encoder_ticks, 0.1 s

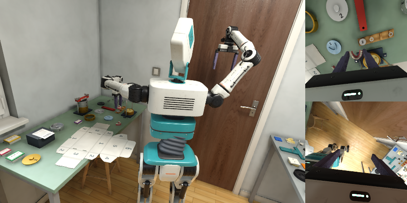R joints 0 146 20 74 -35 115 -172, 331 -384 1358, 0 0 -100, 0 -100 0, 128. L joints 87 48 -98 59 94 -81 73, 563 416 890, -2 0 -100, 88 -47 -1, 56. Torso joints 389. Base. Camera -927 209 1566, 92 -7 -38, -4 -100 9
2052,3710,2278,2887,1649,3357,88,128,3037,2589,934,2720,3117,1126,2883,56,389,0,0,2048

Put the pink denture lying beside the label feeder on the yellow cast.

2053,3710,2278,2888,1649,3357,88,128,3018,2500,945,2655,3109,1135,2957,50,389,0,0,2048
